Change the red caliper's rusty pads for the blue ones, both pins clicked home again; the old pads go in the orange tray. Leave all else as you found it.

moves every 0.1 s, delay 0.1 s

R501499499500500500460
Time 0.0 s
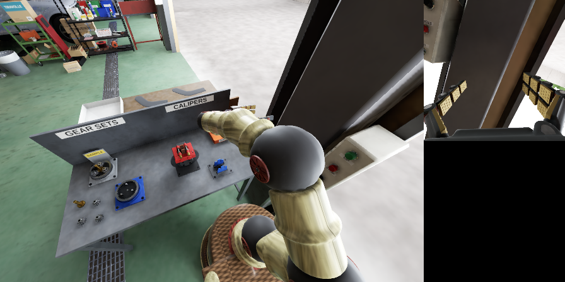C552 R559607379596507528472540587132e529547279

R497502497501501505460
R489506494502501512460
R482509492504502518500
R480511491504503520500
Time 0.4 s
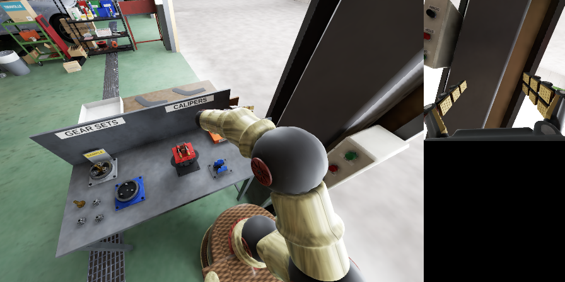C552 R555609377595516527469535588132e529547277

R479512491504503521460
R480512491503503521460
R480511492504502521460
R480511492504502521460
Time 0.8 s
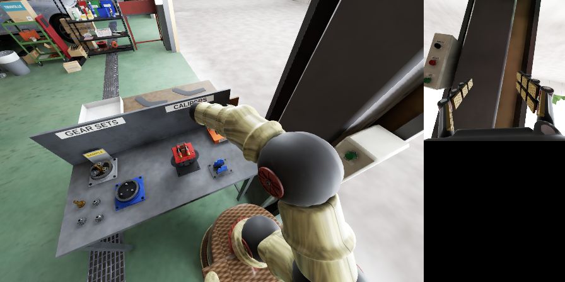C552 R546615374588541525464520591104e531544273

R480511491504503521460
R479511491503503522460
R479511492503502521460
R480511492504502521460
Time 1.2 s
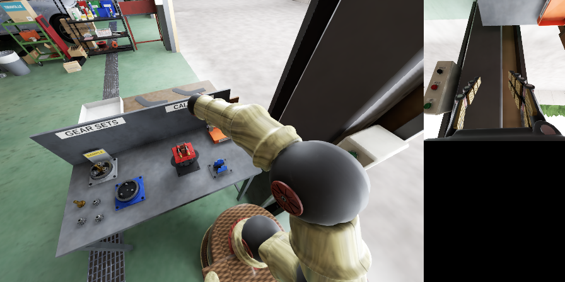C552 R537620371573564526463505593067e534543267

R480511491504503521463
R480511491504503521500
R479511491503503521500
R479511491503502521500
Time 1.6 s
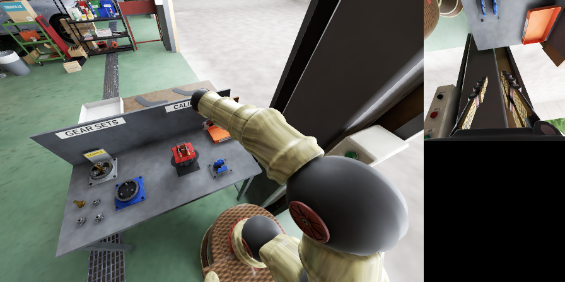C552 R528625368553580528468489594031e538542260

R479510492504502521500
R479511492504502521500
R479511491504502521500
R479511491503502521500
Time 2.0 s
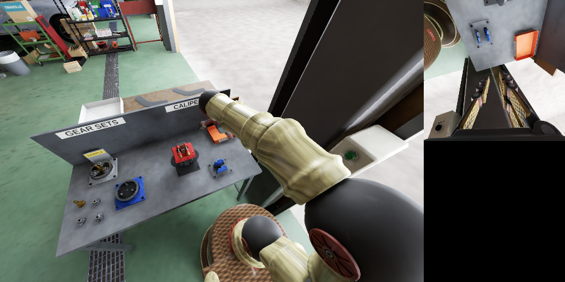C552 R518630365529591531476476594026e541542253

R480510491503503521500
R479510492504503521500
R479510492504502521500
R479511491504502521500
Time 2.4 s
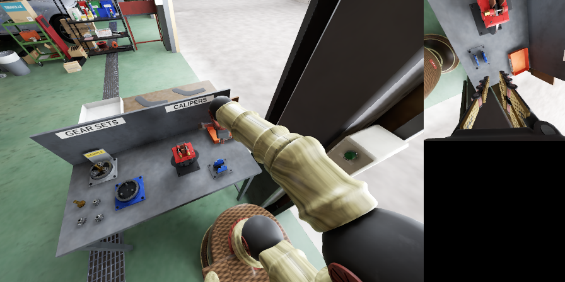C552 R509634362503594535488465593026e544544245

R479511491503502521500
R479511491503502521500
R479511492504502521500
R479510491504502521500
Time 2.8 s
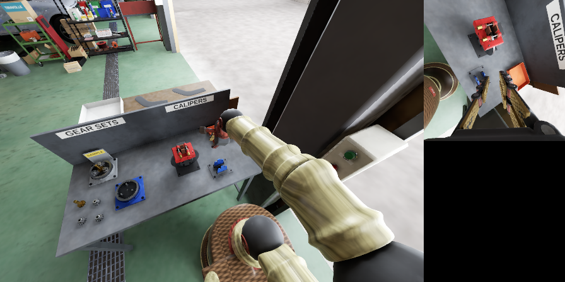C552 R498640358474588541503459591026e546548235

R479510491504503520500
R479510491503504519500
R480511491501508517500
R480511491500513515500
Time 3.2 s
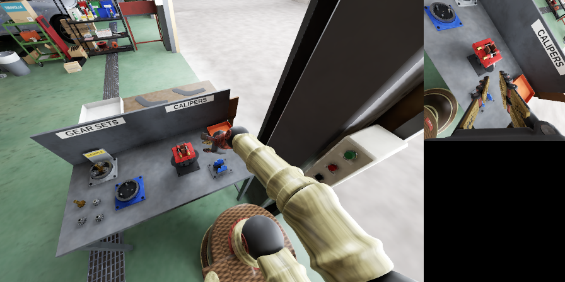C552 R490643356457578546518457589026e546553231

R480511491499516513500e514508495
R480511491498517512500e515503500
R480510491498517512500
R480509491498516511500
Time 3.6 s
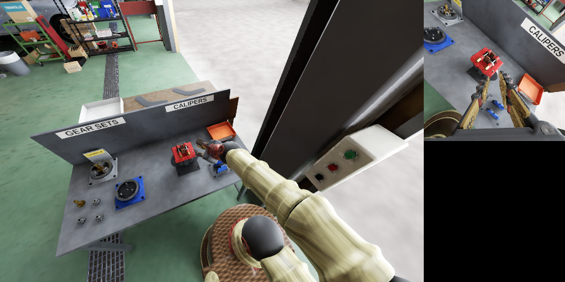C552 R482648353455570555545464582026e551555229

R481510491498516511500
R481509492498515511500
R481509493498515511500
R481509493498516511500
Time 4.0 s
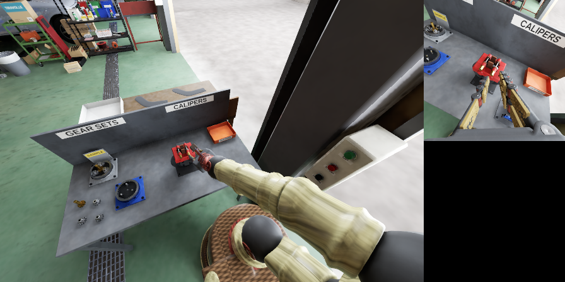C552 R473653349458565563567475570026e552545239

R481509491498517511500
R481509491498517512500
R481509492498516512500
R481510493498516512500
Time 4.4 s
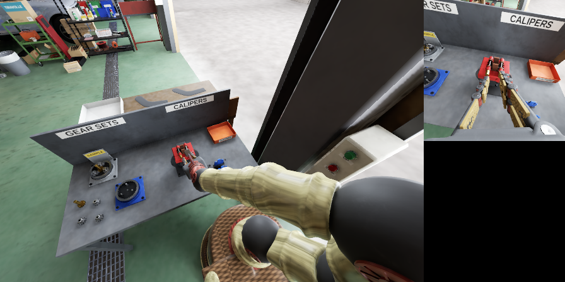C552 R465657346464561571585490552026e546538252

R482511496499513509500
R485512504499507505500
R490512509
R496507507500500501500
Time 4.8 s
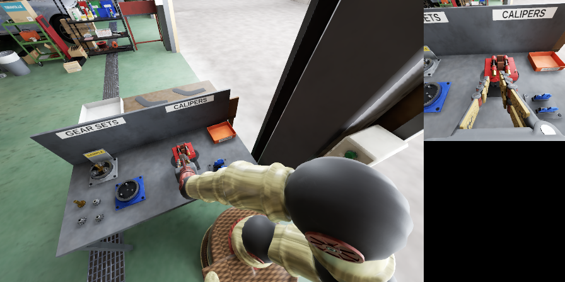C552 R458663347469559575592500538026e537541260

R499501502
hold
hold
hold
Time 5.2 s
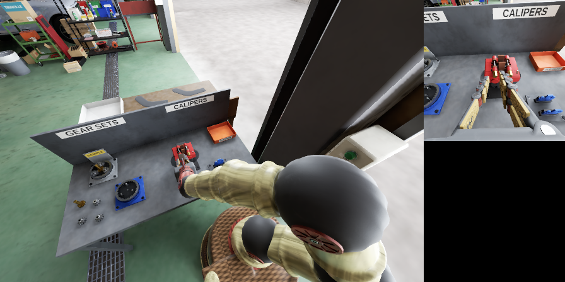C552 R457664348469559575592500538026e534542261

hold
hold
hold
R503497499
hold
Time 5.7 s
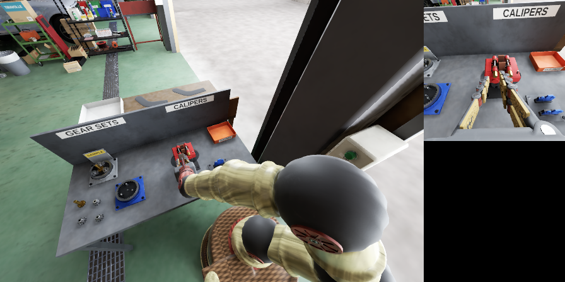C552 R457664348469559575592500539026e534542261

hold
R502498499
hold
hold
R500503503
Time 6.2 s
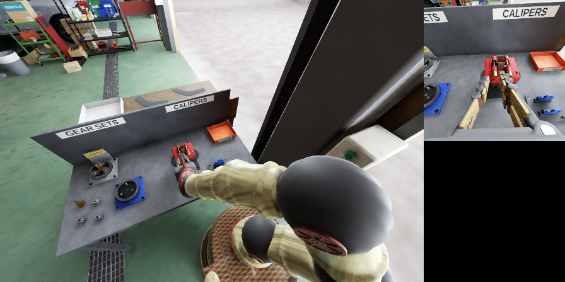C552 R457664348469559575592500539026e535542261

R498509510
R496513515
R495513515
R496511513
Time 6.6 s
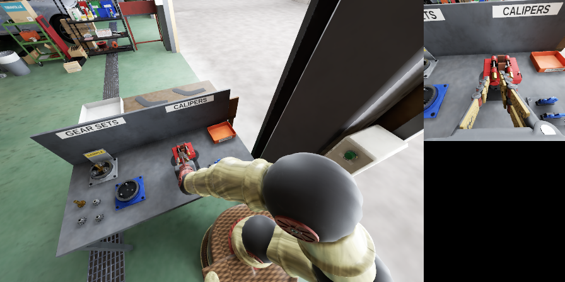C552 R456668352469559575592500538026e531544264

R497508511
R498505508
hold
hold
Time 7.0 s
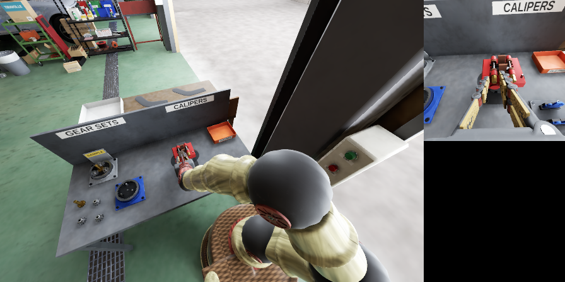C552 R454672357469559575592500538026e527548267

R502498499500500500474
hold
hold
hold
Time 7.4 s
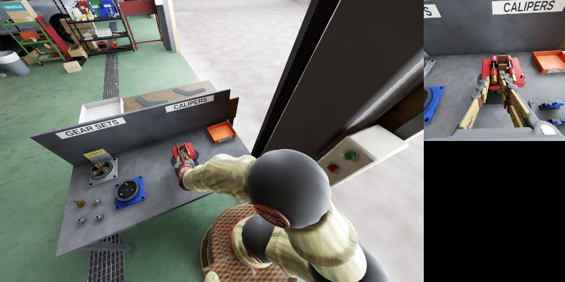C552 R454672357469559575592500538026e526548267

hold
R501498499
hold
hold
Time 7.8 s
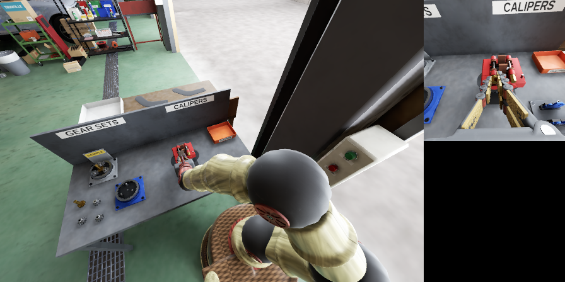C552 R454672357469559575592500538012e526548267

hold
hold
hold
hold
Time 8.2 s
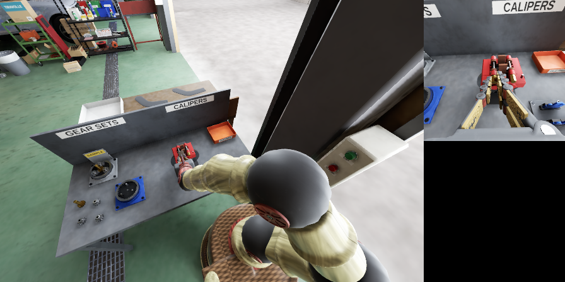C552 R454672357469559575592500538012e526548267

R503498496
R504498493501500501500
R506498489
R509498484
R511498478
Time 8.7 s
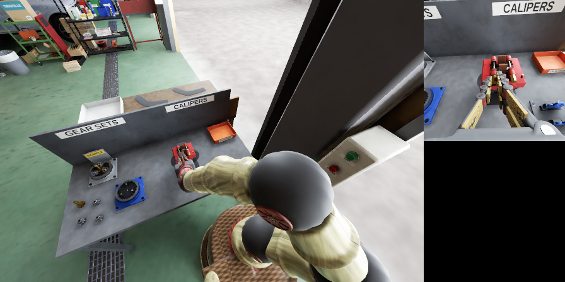C552 R455672355469558575592500538012e528548265

R512498476
R512498476
R511499477
R510501480502500500500
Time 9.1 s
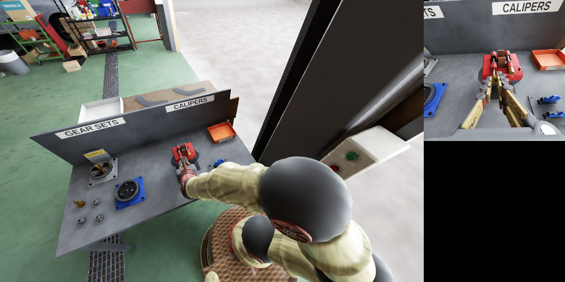C552 R458671348468557576592500538012e532547262

R508502486504500501500
R503504494505500502500
R501504498504500502500e494508503
R501502499e495505503
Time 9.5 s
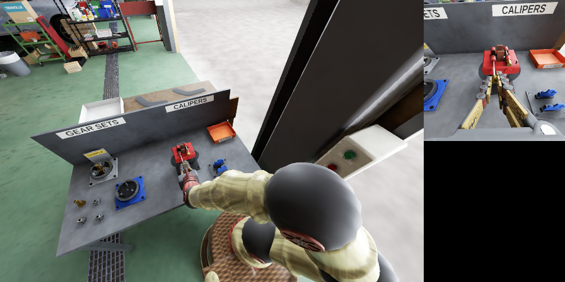C552 R459673344468554578592500538012e532549262

Re498501501
R502499499500500500500
hold
hold
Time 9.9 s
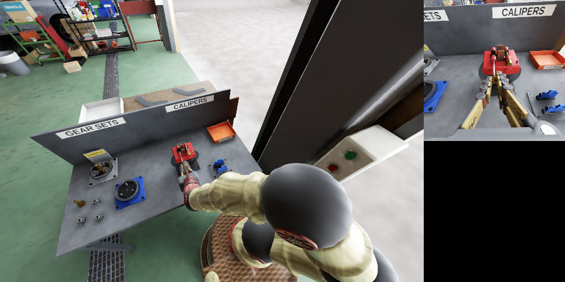C552 R460673343467551579592500538012e531550262

R502499499500500500514
hold
hold
R501498499499500500500
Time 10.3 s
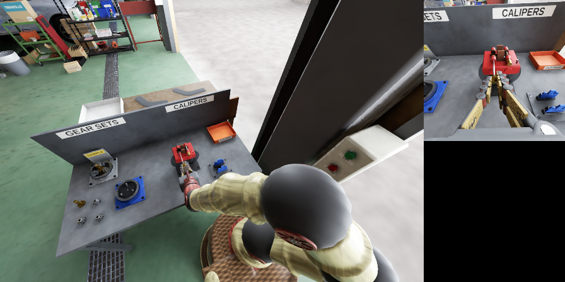C552 R460673343467551580592500539012e531550262

hold
hold
hold
hold
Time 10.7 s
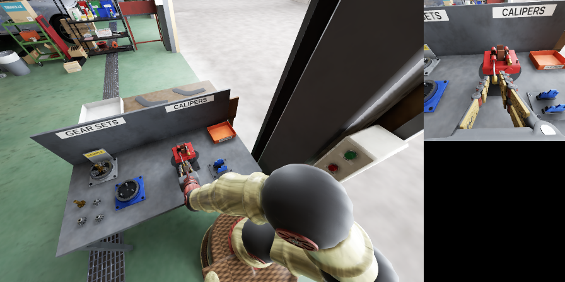C552 R460673343467551579592500539026e531550262

R501488501
R502478503499500500500
R507475514498500499500
R513481525497500499500
R516491531497500499500
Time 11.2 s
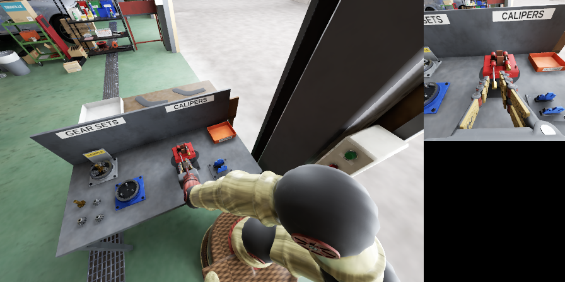C552 R460667345467553578592500539026e536546260

R516500530497501499500
R510508523497501498500
R503511516
R499512512498500499500
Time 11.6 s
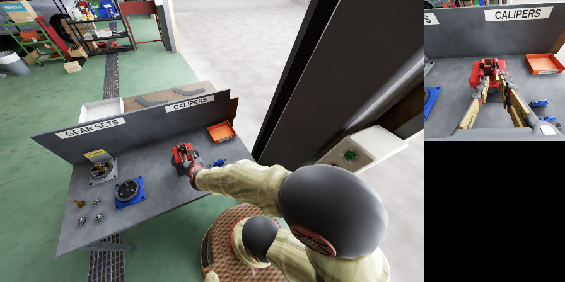C552 R465667357468557576592500538026e536547261

R499512509
R499506505
hold
R501498499
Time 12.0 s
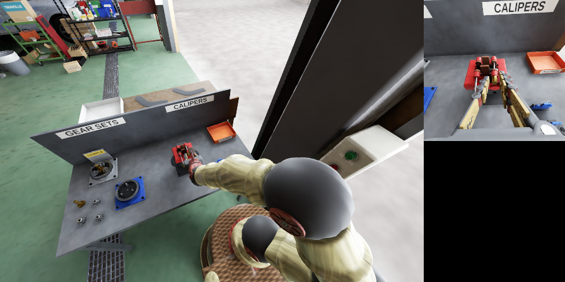C552 R465672361469559575592500539026e532549264

R502498499500500500474
hold
hold
hold
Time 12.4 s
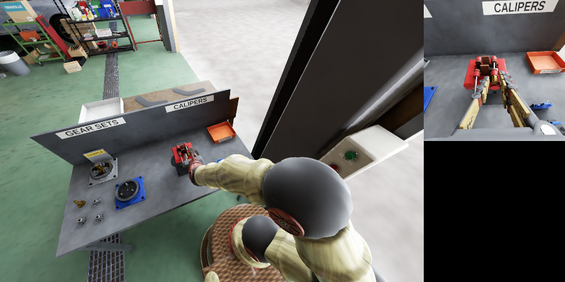C552 R465672361469559575592500539026e532549265

hold
hold
hold
hold
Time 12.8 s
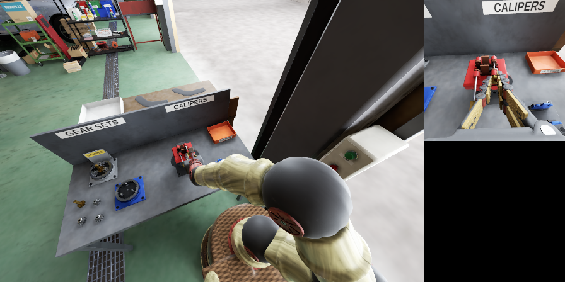C552 R465672361469559575592500539012e532549265

hold
hold
R502498496
R504498493501500501500
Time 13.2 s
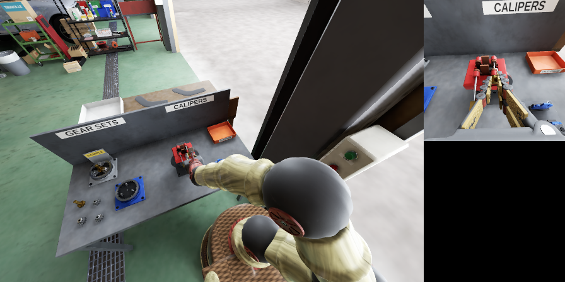C552 R465672361469559575592500539012e532549264

R506498489
R508498484
R510499478
R511499476
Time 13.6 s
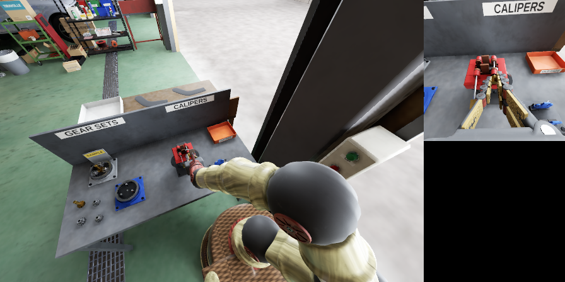C552 R466672358468558575592500539012e535549261

R512499475
R511499476
R510501480501500500500
R507503485503500501500
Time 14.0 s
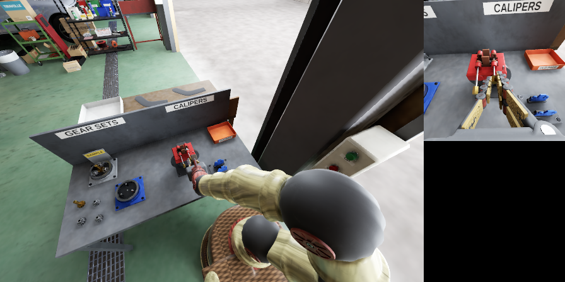C552 R469672350468557575592500539012e539548257

R504504494505500502500
R502504498505500502500
hold
hold
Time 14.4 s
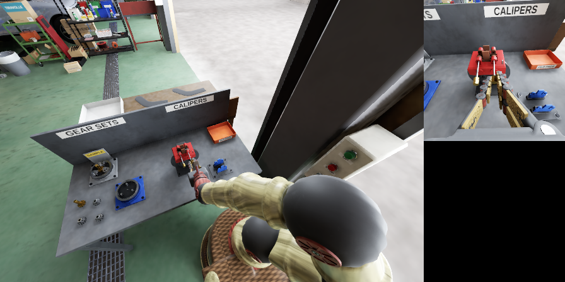C552 R470673348467552579592500539012e539551258

R502499499500500500500
hold
hold
R501498499499501500514
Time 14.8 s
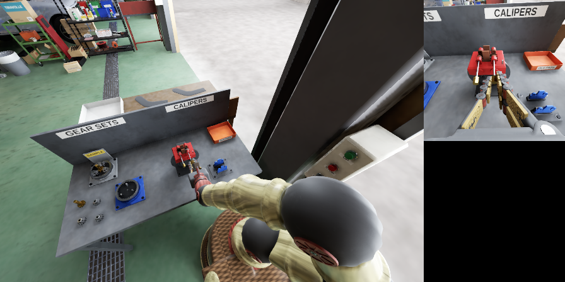C552 R470674348467550580592500539012e539552258

hold
hold
hold
hold
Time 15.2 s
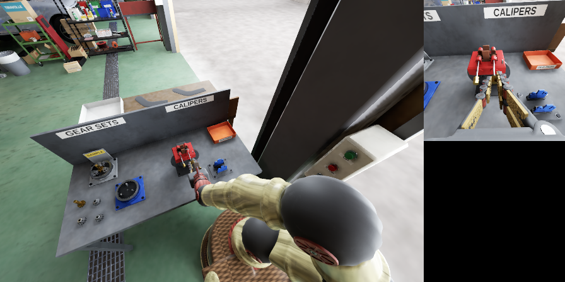C552 R470674348467551579592500538015e539552258

hold
hold
hold
R502485498
R502473497
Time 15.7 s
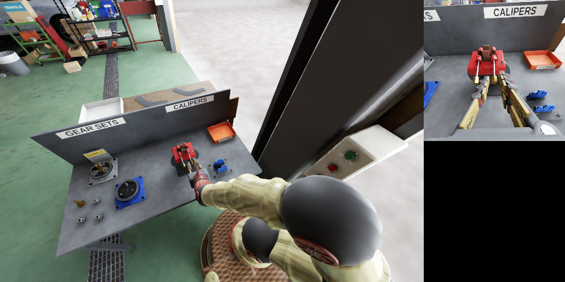C552 R470674348467551579592500538026e539552258

R501470498
R500478501500499500496
R497485504499496497500
R496490506497492494500
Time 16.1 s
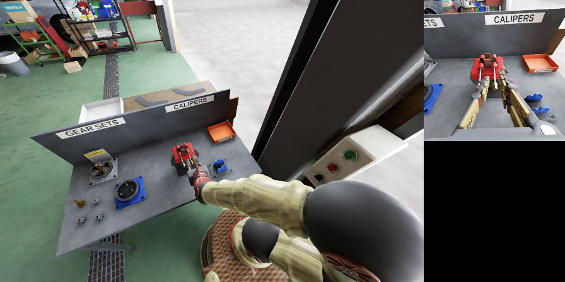C552 R470664348467551579592500539026e544547254

R495493506496488491500
R496493506496485489500
R496493506495483489500
R496494507495483489500
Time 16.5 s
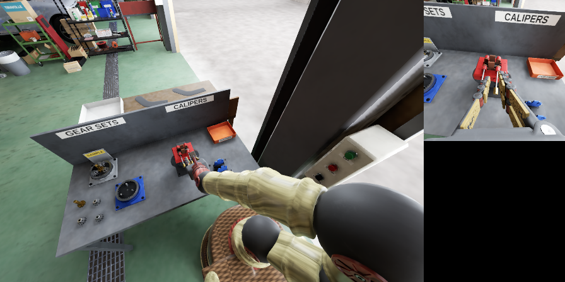C552 R468661350462559571585491552022e545544252

R496494507495484488500
R496495506495484488500
R495495506495484488500
R496494506495484488500
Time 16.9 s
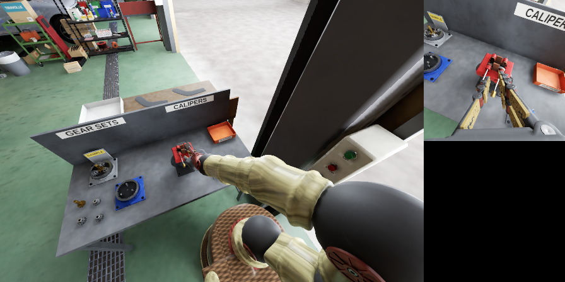C552 R466660353458571557568483572022e543543252

R496494506495484488500
R496494507495484489500
R496494507495484489500
R496494506495484489500
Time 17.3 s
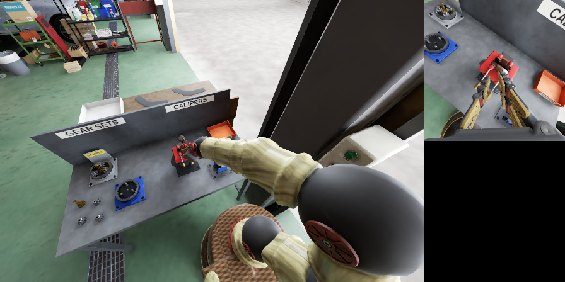C552 R463658356460583540543479588022e538540259

R496494506495484488500
R496494507495483488500
R496494507495483488500
R496494506495484489500
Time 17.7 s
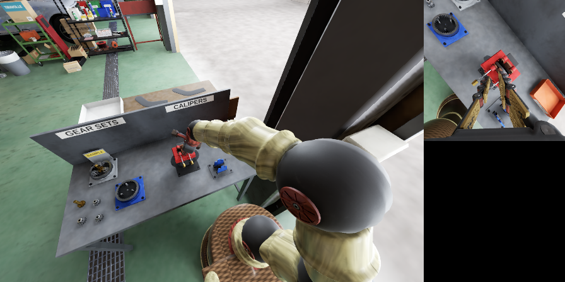C552 R461656359468591525518480596022e532538269

R496494506495484489500
R497494506496484489500
R497494507496484488500
R496494507495484488500
